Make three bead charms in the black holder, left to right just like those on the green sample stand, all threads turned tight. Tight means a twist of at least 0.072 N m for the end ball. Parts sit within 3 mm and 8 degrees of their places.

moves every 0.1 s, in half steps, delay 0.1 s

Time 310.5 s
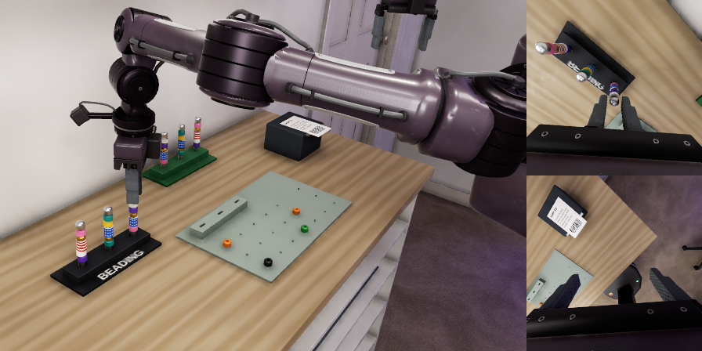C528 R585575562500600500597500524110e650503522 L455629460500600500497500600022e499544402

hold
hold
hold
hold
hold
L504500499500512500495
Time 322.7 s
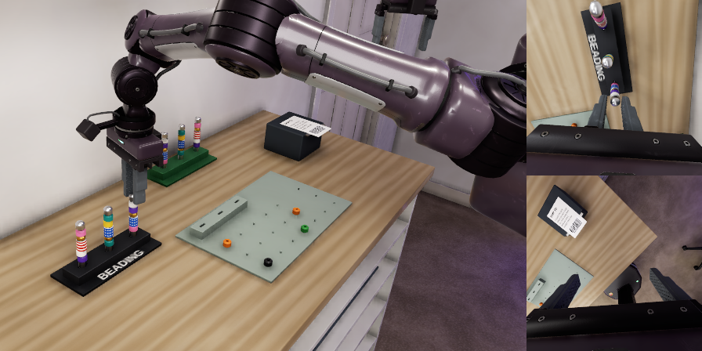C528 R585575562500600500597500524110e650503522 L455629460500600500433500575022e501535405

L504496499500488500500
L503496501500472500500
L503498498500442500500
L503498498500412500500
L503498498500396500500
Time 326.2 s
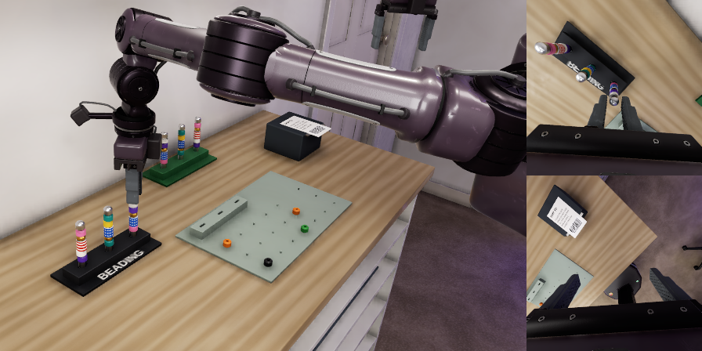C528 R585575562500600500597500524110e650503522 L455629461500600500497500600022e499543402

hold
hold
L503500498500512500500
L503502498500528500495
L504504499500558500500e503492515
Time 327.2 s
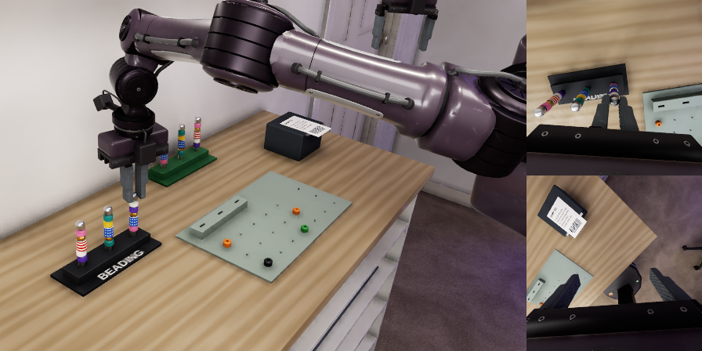C528 R585575562500600500597500524110e650503522 L455629461500600500580500561014e500540404

L503504498500610500500
L503504498500610500500
L505504497500610500500e500504507
L505504497500610500500
L503502498500610500500e499506510
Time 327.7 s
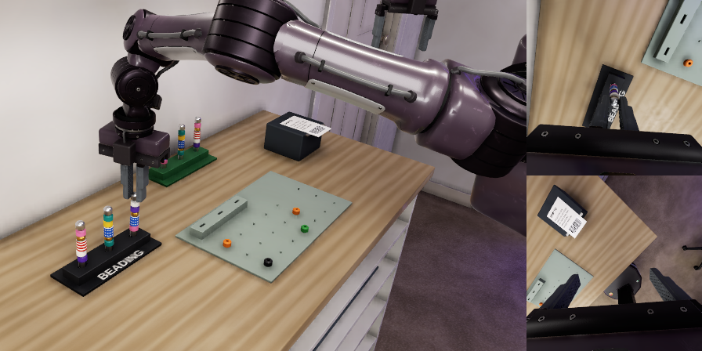C528 R585575562500600500597500524110e650503522 L455629461500600501592500462014e500537404

L503502498500610500500
L503502498500610500500e501504512
L503502498500610500500
L503502498500610500500e501504512
L503502498501610502500e498512504
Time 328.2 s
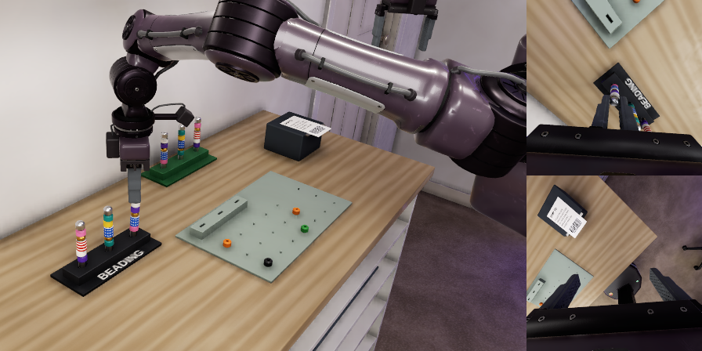C528 R585575562500600500597500524110e650503522 L455629461501600500514500401014e500537405

L505502497501610502500
L505502497500610500500e501502512
L503502498500612500500e500506514
L503502498500612500500
L505500497500610500500e499506510
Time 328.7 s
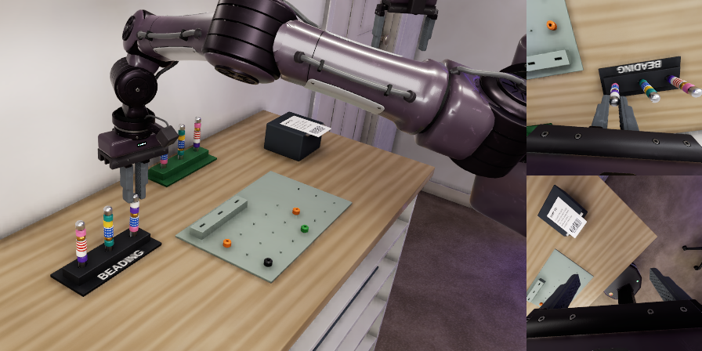C528 R585575562500600500597500524110e650503522 L455629461500600500421500439015e500537405

L506500498500610500500
L503500498500610500500e499506510
L503500498500610500500
L506500498499610498500e502500511
L506498498499608498500
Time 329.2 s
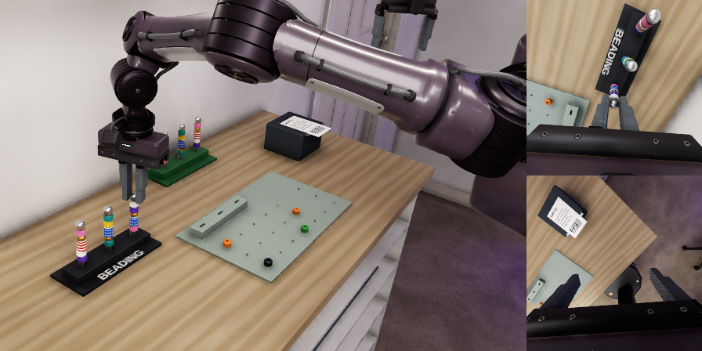C528 R585575562500600500597500524110e650503522 L455630460500600500407500538015e500537404

L504498499500576500500
L504498499500532500500
hold
hold
L503498498500500500510
L503498498500500500509
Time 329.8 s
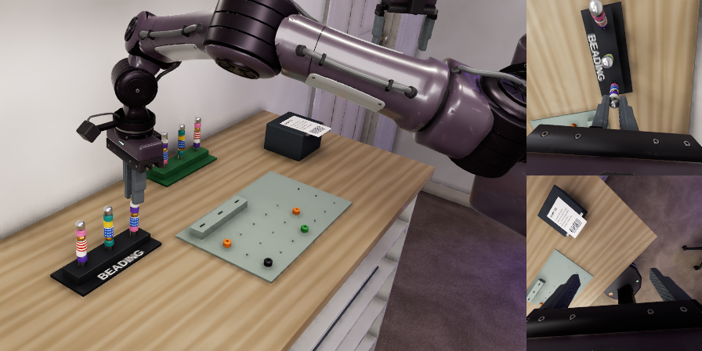C528 R585575562500600500597500524110e650503522 L455630461500600500433500574014e501536405

hold
hold
hold
hold
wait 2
L504468499
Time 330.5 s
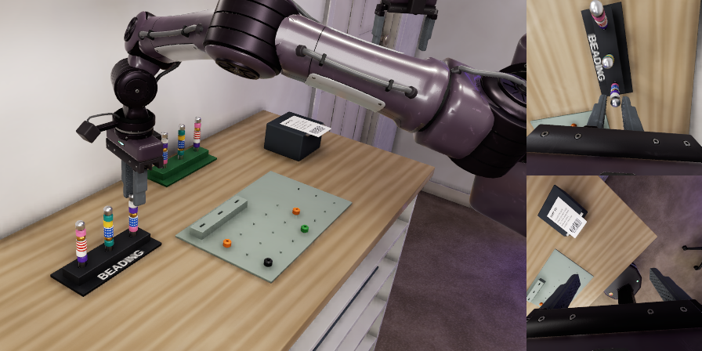C528 R585575562500600500597500524110e650503522 L455630460500600500433500574023e501536405

L508438497
L526428488
L543436478
L546446475
L539460479
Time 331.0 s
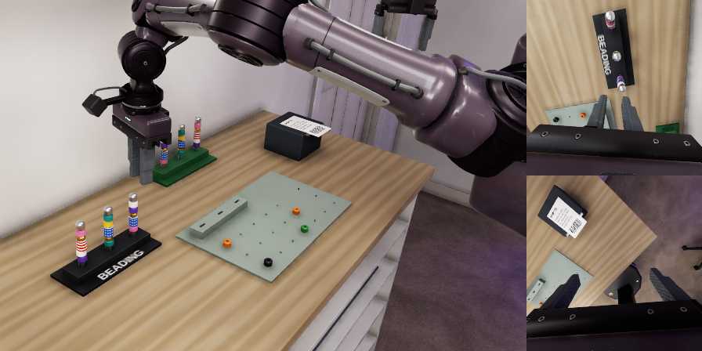C528 R585575562500600500597500524110e650503522 L459616458500600500433500574023e502529398

L529474486
L521482491
L511490495
hold
hold
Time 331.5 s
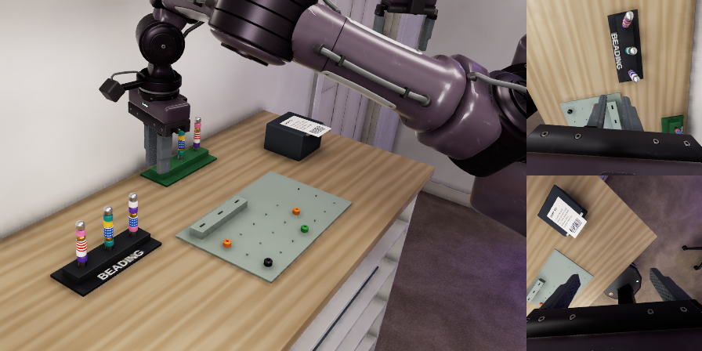C528 R585575562500600500597500524110e650503522 L466609455500600500433500574023e503527391

hold
hold
L504498499
hold
hold
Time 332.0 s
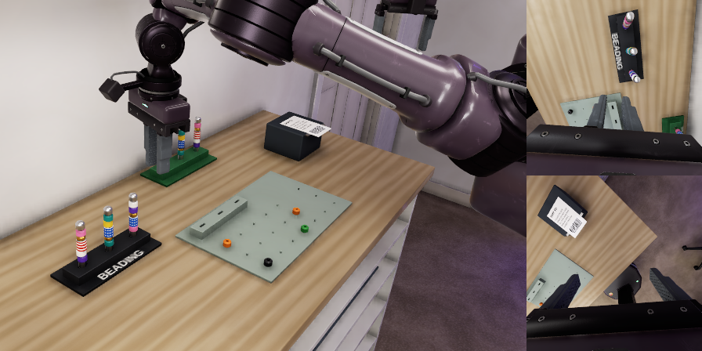C528 R585575562500600500597500524110e650503522 L466609454500600500433500574023e503527391

hold
hold
hold
hold
hold
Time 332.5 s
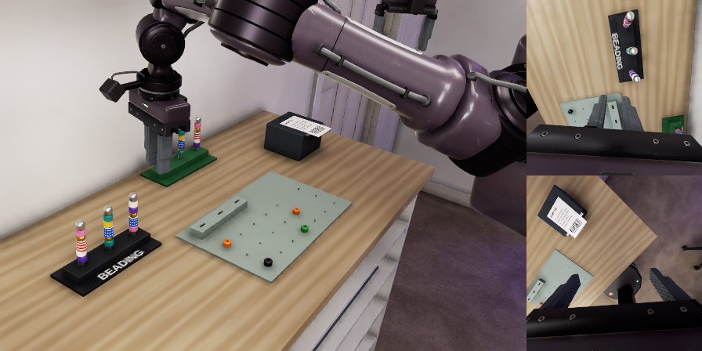C528 R585575562500600500597500524110e650503522 L466609455500600500433500574023e503527391

done
